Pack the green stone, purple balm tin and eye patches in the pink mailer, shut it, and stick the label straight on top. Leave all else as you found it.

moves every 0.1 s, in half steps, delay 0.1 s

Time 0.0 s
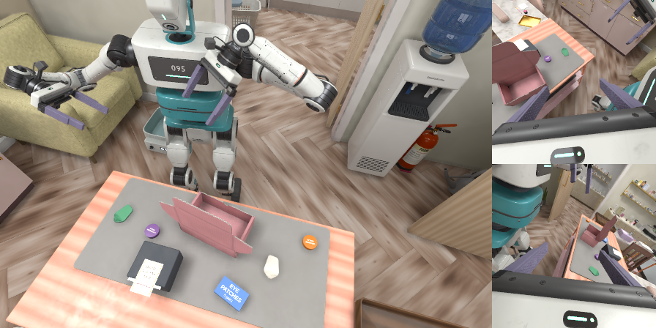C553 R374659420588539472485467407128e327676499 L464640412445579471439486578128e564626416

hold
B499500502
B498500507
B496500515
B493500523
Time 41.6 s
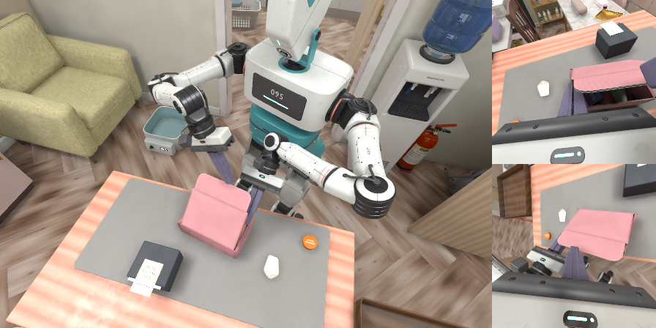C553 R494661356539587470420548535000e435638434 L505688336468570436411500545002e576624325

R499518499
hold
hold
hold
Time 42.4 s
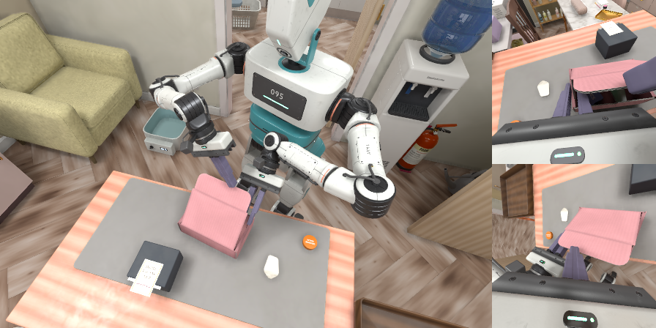C553 R495664356541586469421550534000e435641434 L506688337468570436411500545014e576624325

L526474531527500487500
L533472529530500484500
L541478504528502486500
L542488474525504491500
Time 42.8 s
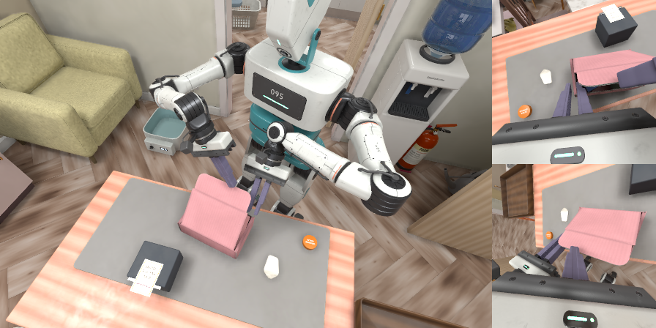C553 R495664356541586469421550534000e435641434 L512682343475584452411500546014e582620325

L516492443523508500500
L484488422518514507540
L453484420517518511540
L431482433519518513540e507504501
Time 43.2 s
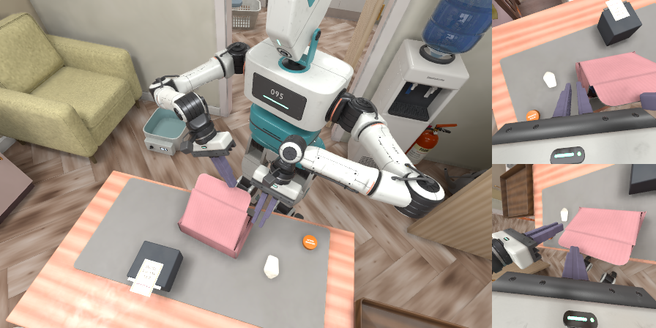C553 R495664356541586469421550534000e435641434 L513679330471590468415491552014e601622324

L413488460519520513540
L398496487517520514540
L393510510520522514540
L394524525521522515528
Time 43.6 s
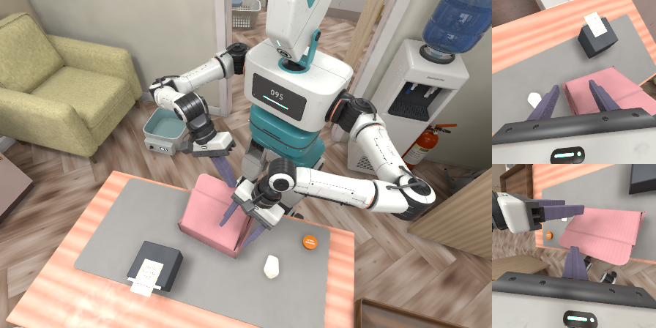C553 R495664356541586469421550534000e435641434 L493677323459590487425475561087e597624324

L401536532521522515500
L411546533520522514500
L432548526517518514500
L459548519514512511500
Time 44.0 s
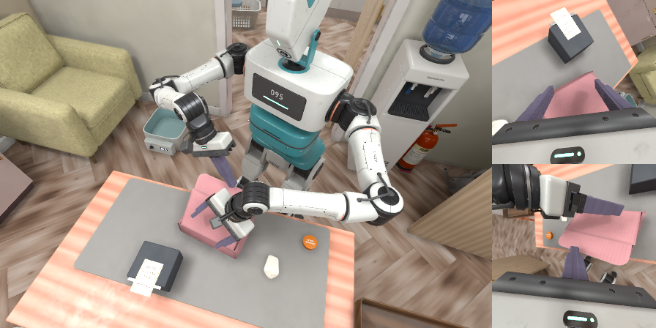C553 R495664356541586469421550534000e435641434 L473685329450586509439457567104e583632324

L482540513510506510500
L496532507507502507500
L501518504
hold
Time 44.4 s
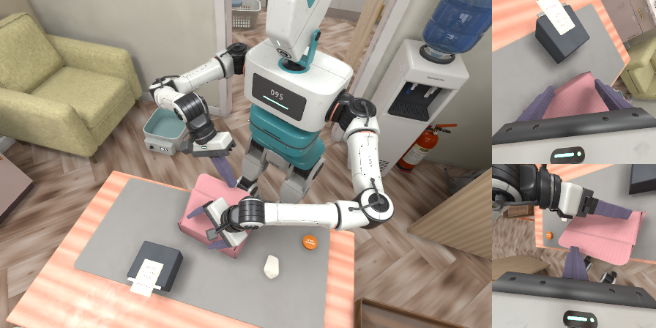C553 R495664356541586469421550534000e435641434 L470693331445582517444449566104e582640324

hold
hold
R499506501489500506500 L500504500
R497508503477500509500 L499506499
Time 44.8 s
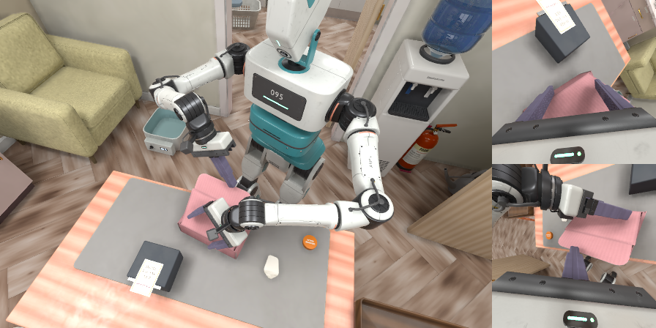C553 R495664356541586469420550534000e435641434 L470693331445582517445449566104e582640324

R499508504470498510500 L499508499
R499508504468498510500 L499508499501500501500
R499510504466496509500 L500506497
R499512504465496507500 L500506497
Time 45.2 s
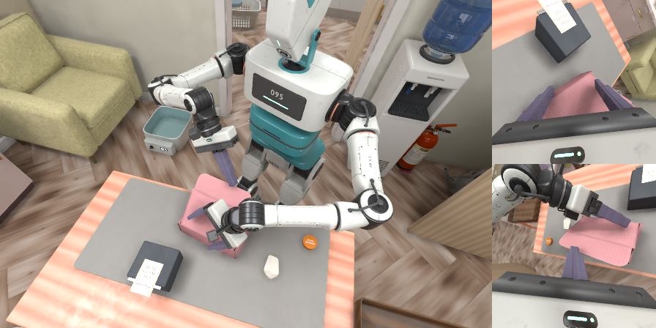C553 R496665357536579450417551521000e431645442 L470695331445581517445448565104e582641324

R497514506466496506500
R497514506466494506500
R497518503466494506500 L499502499
R496522501468494507500
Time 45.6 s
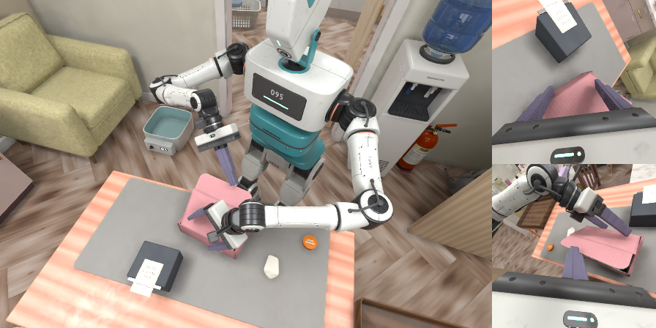C553 R496666358536564432414551503000e428654454 L470695331444581517445448565104e582642324

R494528500469494509500
R494534497472496509500
R491542494479498507500
R490548490489500506500
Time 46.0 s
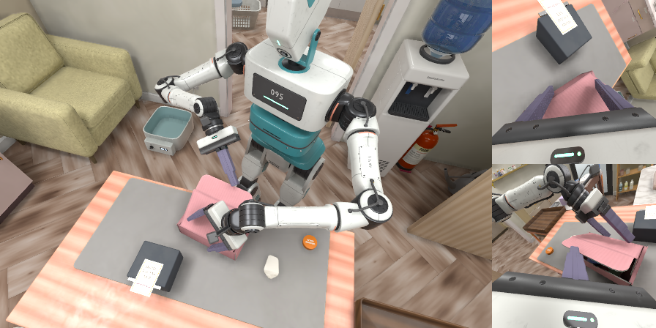C553 R497671359537548421412546487000e428663467 L469695330444581517445449566105e582642324

R486550486
R486546483
R490528490
R494510494
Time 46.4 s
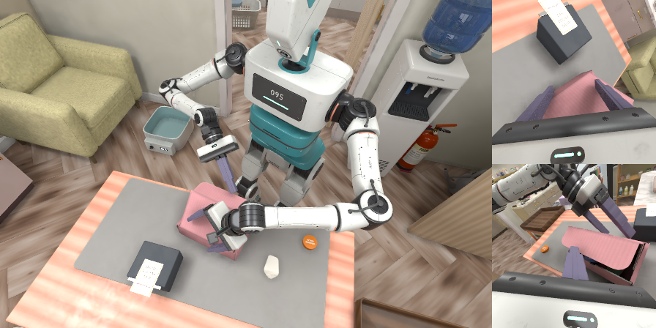C553 R496679358537546419412544485000e430668472 L469695330444581517445449566104e582642324

hold
hold
R493518493503502500500
R490534487507502499500
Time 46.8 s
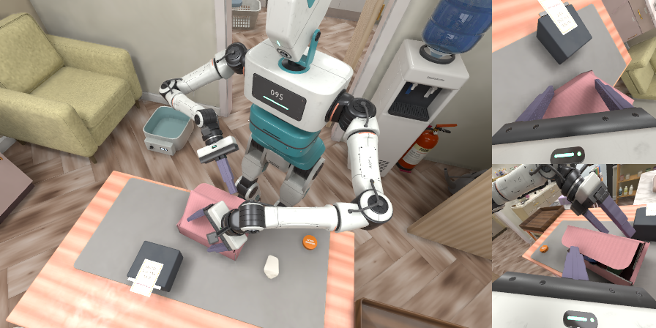C553 R496680358536546419411544485000e430669472 L469695330444581517445449566105e582642324

R489540483514504497500e501498482 L501508507503500500500
R490538482521506496500 L500514506504502501500
R491534483530506495500 L501520504506504500500
R491528486534508494500 L503522506506504500500
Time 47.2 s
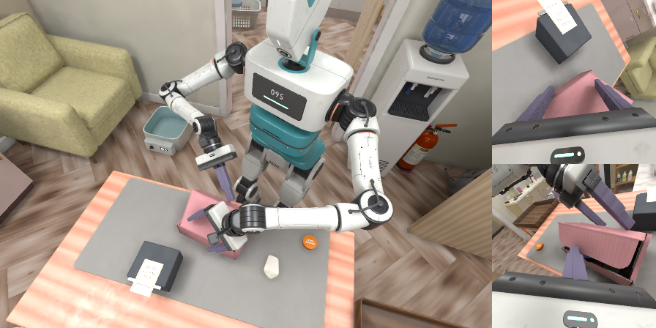C553 R494688354536555424413548493000e431668468 L469696330444581518446448566104e582642324

R494524489537508494500 L501522507504504501500
R496520493537508494500 L503524506504504501500
R497518497535508495500 L503524506506506500500
R499520499534506497500 L503526506504506499500
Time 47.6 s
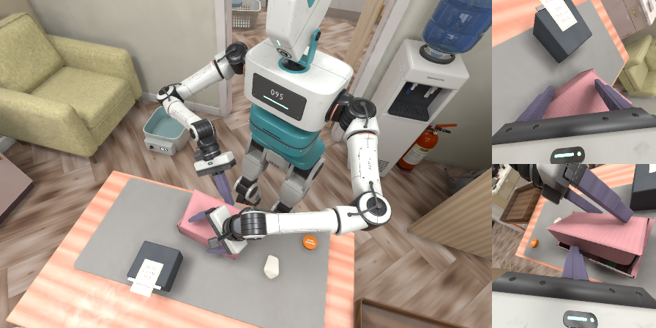C553 R494692353535572440415552512000e432665456 L469698330442579522449444566105e583645325

R499518501528504497500 L504526504503506500500
R500516503521504498500 L504526504501506499500
R500508500513502498500 L506522503
hold
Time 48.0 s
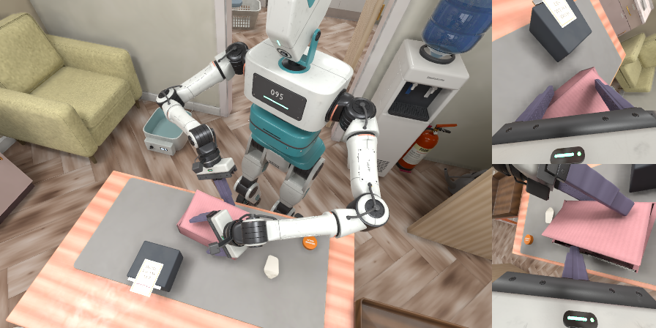C553 R494697354535582454417550524000e434662448 L469701331442577527453441566105e583647325

R497498497
hold
R499498499
R504498510 L504516501
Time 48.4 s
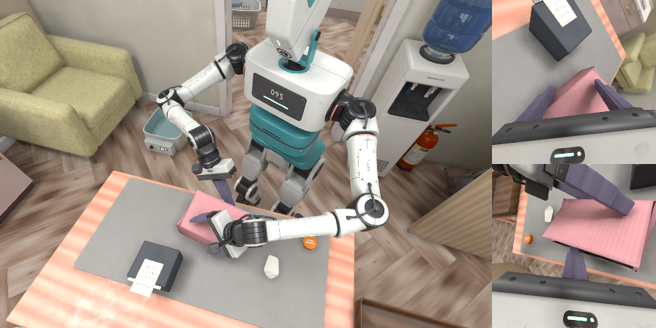C553 R494697354536582455417550525000e434661447 L469701331442577527453441566105e583648325

R507496521499502501500 L504518501
R503484520500504508500
R494468511503504514500
R482448496504508521500
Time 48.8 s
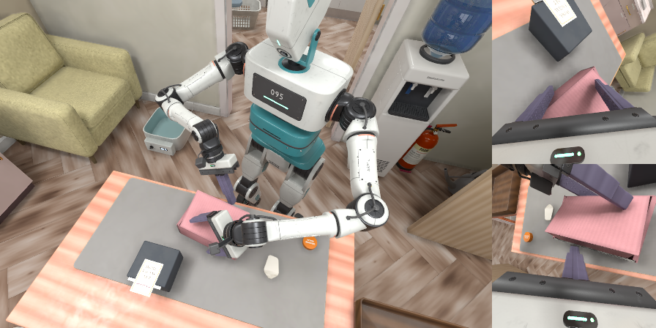C553 R495694358531583454415546526000e433661448 L469701331442576527453441566105e583648325

R469436483506510528500
R464438479507512532500
R469452478507512532500
R473480473506512534500
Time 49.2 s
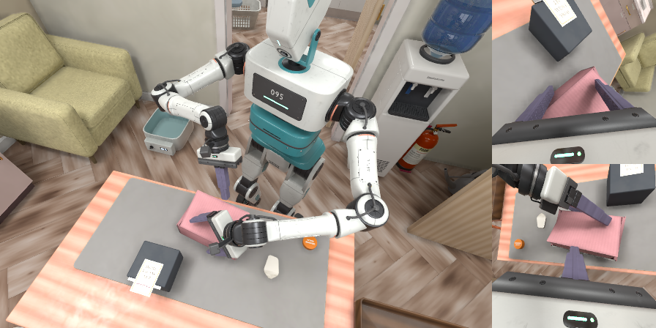C553 R489681354509590457410526535000e434648437 L469701331441576527453441566105e583648325

R479508471506512534500
R484520473506512528500
R488518477504508521500
R494512489502504513500
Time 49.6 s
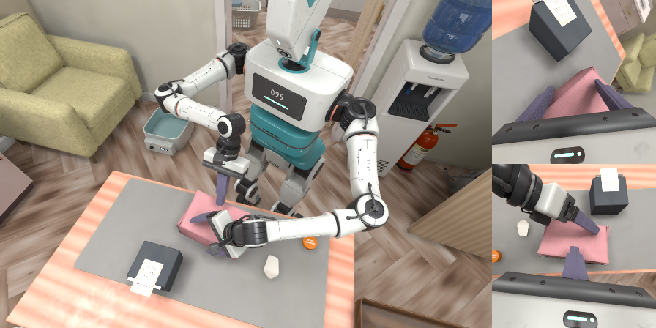C553 R484682349485591462410503544000e441640426 L469701331441576527453441566105e583648325

R499504496
hold
hold
R500512500
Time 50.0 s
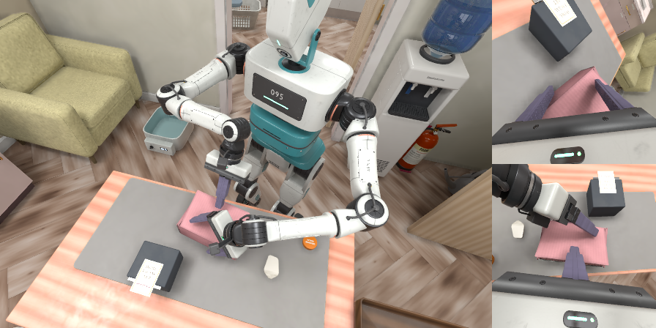C553 R484683348481590462411500545000e443639423 L469701331441576527453441566105e583648325

R500526500
R501530501
R501528504 L506514500
R503528506 L511496497
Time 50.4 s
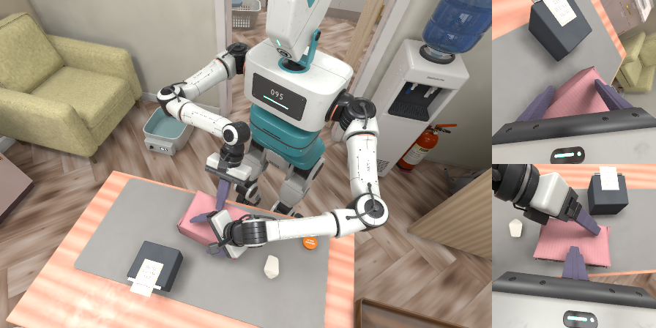C553 R484688348481590462410500545000e443641424 L469701331442577527453442566104e583648325

R501526504 L521472493
R500522503 L525444488501498501500
R500520503 L525434483503496506500
R499518501 L514450469509492514500
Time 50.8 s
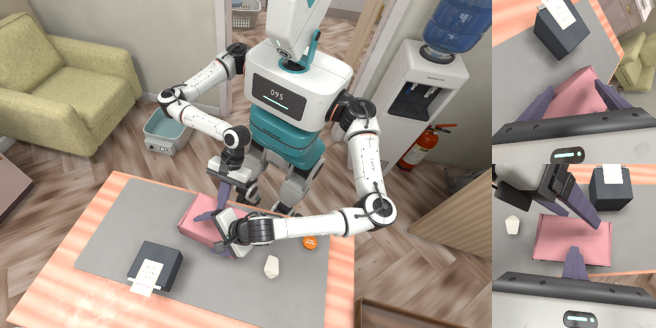C553 R485692349481590462410500545000e443644425 L474693329442577526453442566104e586645324

R500518500 L500470452514488522460
R500518500 L490488442519484527460
R500518500 L482496438520484528460
R500518500 L481504437519484530500
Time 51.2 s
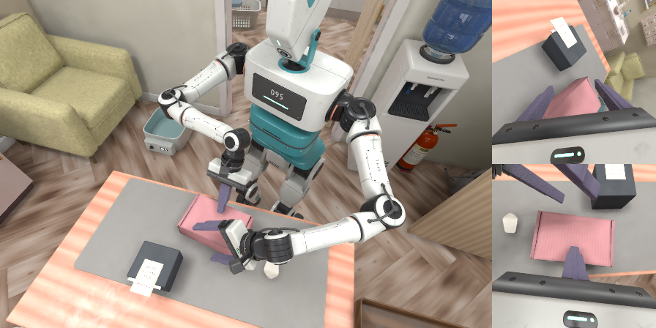C553 R485695349481590462410500545000e443645425 L474687318427563528458427554104e593647325

R500516500 L478506437517482528460
L478506437517482528460
R500506500 L477506438517482528462
L477508438517482528500
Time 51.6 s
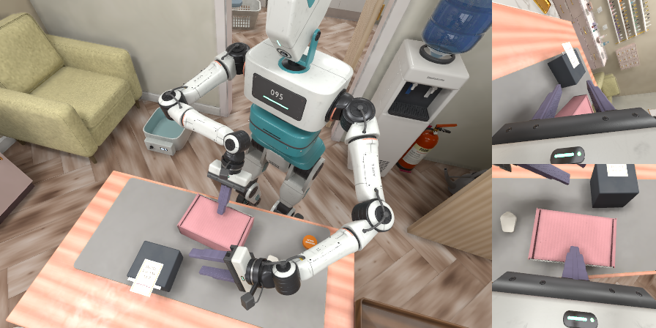C553 R485697349481590462410500545000e443646426 L469688305413542525470413538062e592657327

L478508439517484528500
L483506449516486524500
L487502462511488517500
L494502480504492510500
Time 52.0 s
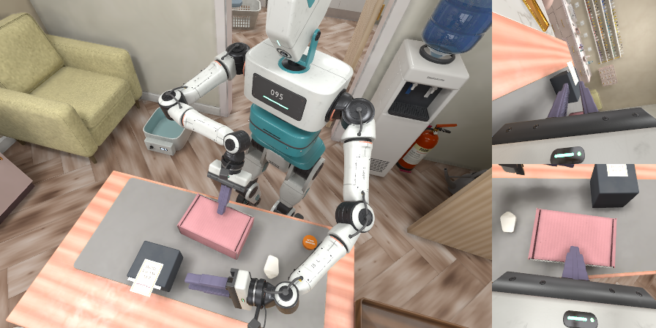C553 R485697349481590462410500545000e443646426 L465689293404521519484404524026e584666331

L499500493
L500500500500500500500
hold
hold
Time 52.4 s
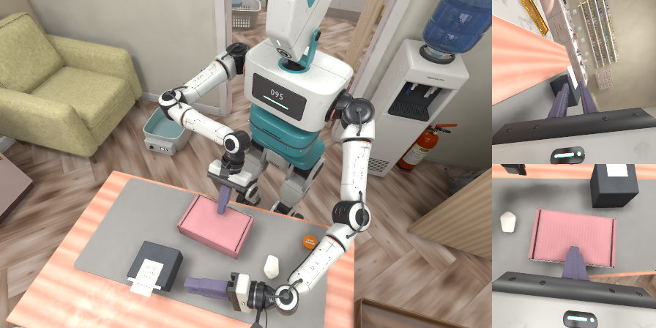C553 R485697349481590461410500545000e443646426 L464689291403518517486404522026e582668332

hold
L499502499
R500496500501498499500
R500482503501494499500
R497466503501488499500
R492462503503480500500
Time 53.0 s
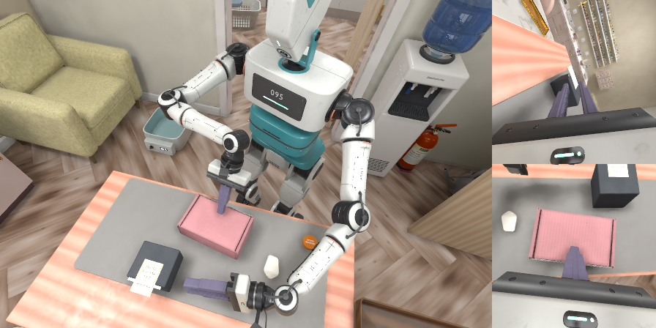C553 R485696349482591462410500543000e442646426 L464690291403518517486404522026e582667332

R487466504504476499500
R489474503504478499500
R492484503503486500500
hold
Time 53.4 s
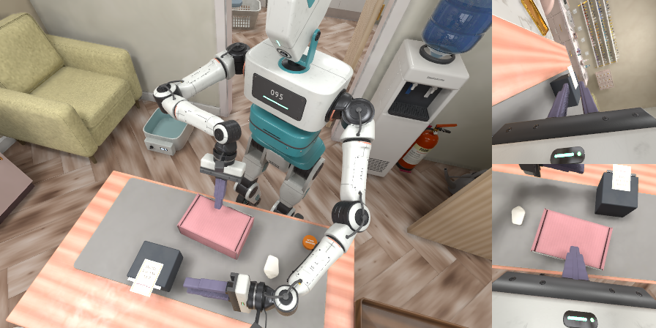C553 R483689350489592462404500528000e439642429 L464689291403518517486404522026e582667332

hold
hold
R501500499 L503500500 B500500499
R503500500 L506500500 B501500498
R506500500500498500500 L506500500500498500500 B502500496
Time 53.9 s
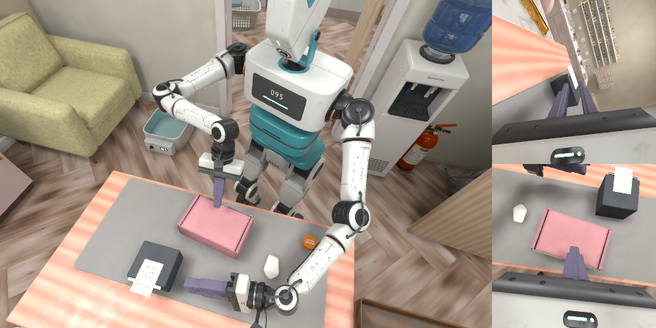C553 R482688351490592462403500526000e439641429 L464689291403518518486404522026e582667332

R508502500 L508500500 B502500493
R510502498 L516502498500498500500 B502500491
R514500500500498500500 L520500497 B503500489
R518500498500496500500 L524500496500496500500 B504500487
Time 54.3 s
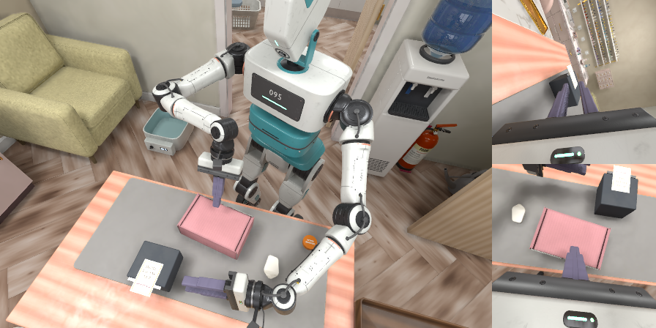C553 R481688351489592462404500527000e438641430 L463690292403518518486404523026e583668331

R520500497500496500500 L530500493 B505500485
R524500496500494500500 L537500491500494500500 B506500483
R527500493500494500500 L540500491501494501500 B506500481
R530500493500494500500 L544500490501494501500 B506500480
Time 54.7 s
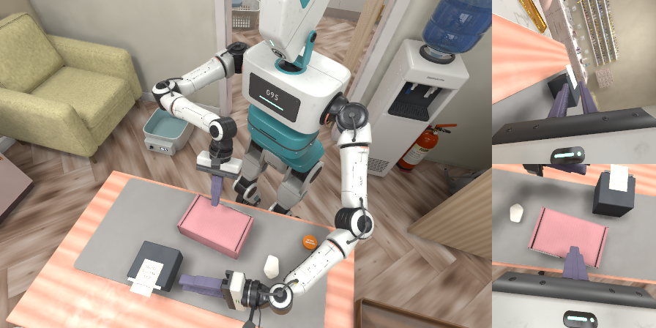C553 R480688352489592462404500528000e438641432 L461690293404519519486404523026e584669328

R532500493500492500500 L549500487500494500500 B506500479
R537500491500492500500 L554500485500492500500 B507500478
R538500490500492500500 L555500484500492500500 B507500478
R539500488500492500500 L555500484500492500500 B508500477
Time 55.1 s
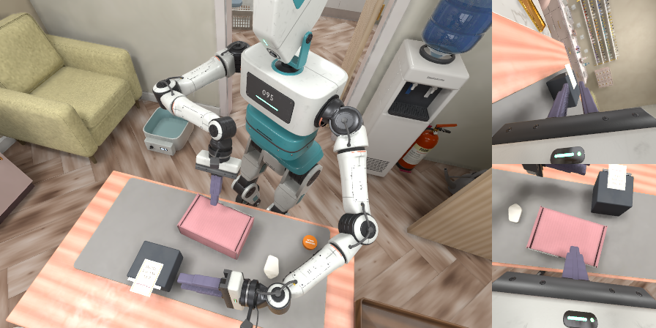C553 R480688353488592462404500529000e438641433 L460690294404518520486403522026e586669324

R541500490500490500500 L558498484500492500500 B508499477
R541500490499490499500 L558500484500492500500 B507499477
R541500487500490497500 L559500482500490500500e559486505 B507500477
R541500487501490499500 L561500481500490500500e559482505 B507500477
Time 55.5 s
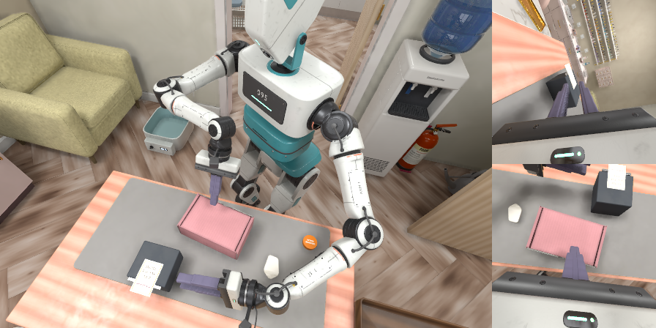C553 R479688353489592462404500529000e438641434 L459690294404518521486404523026e587668320

R541500487500492500500 L559502480500492500500e555482507 B507500478
R539500488500492500500 L558500481500492500500 B507500479
R538500487500492500500 L556498482500492500500 B506500480
R537502488500492500500 L554500483501492501500 B506500481
